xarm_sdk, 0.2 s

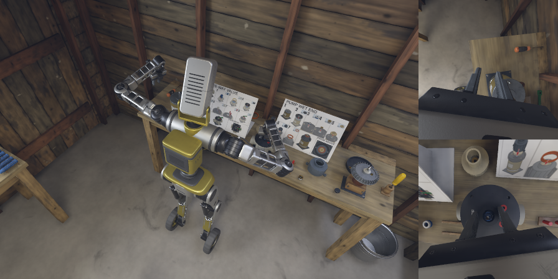R 481 -273 116, 36 11 -93, 29 -96 0, 43. L 380 531 313, 12 36 -93, 95 -32 0, 32. Base. Camera -701 -493 1352, 58 32 -75, 50 -86 2
right.set_servo_cartesian([481.0, -272.6, 116.4, 179.9, -22.3, 16.8])
right.set_gripper_position(334)
left.set_servo_cartesian([380.2, 531.0, 313.4, 180.0, -22.1, 71.5])
left.set_gripper_position(246)
base.move(0.0, 0.0, 0.0)

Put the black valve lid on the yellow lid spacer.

right.set_servo_cartesian([481.0, -272.8, 116.4, 179.9, -22.3, 16.8])
right.set_gripper_position(435)
